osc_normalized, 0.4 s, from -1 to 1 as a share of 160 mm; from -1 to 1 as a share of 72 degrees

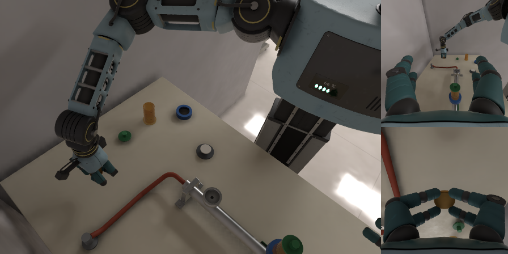R 395 -496 53, 1 -1 -100, -17 -99 1, 11, tips 19 -14 109, 19 14 109, -19 15 109, -19 -15 109. L 423 92 343, -9 -99 -7, -99 10 -10, 112, tips 19 66 131, 19 -66 131, -19 -66 131, -19 66 131. Base. Camera 611 -158 753, -57 -20 -80, -43 90 8

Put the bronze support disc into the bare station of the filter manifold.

[-0.142, 0.656, 0.231, 0.003, 0.007, 0.144, 1.00, 0.000, 0.000, 0.000, 0.000, 0.000, 0.000, 0.000, 0.000, 0.000, 0.000, 0.000, 0.000, 0.000, 0.000, 0.000, 0.000, 0.000, 0.000, -1.00, 0.000, 0.000, 0.000, 0.000, 0.000, 0.000, 0.000, 0.000, 0.000, 0.000, 0.000, 0.000, 0.000, 0.000, 0.000]
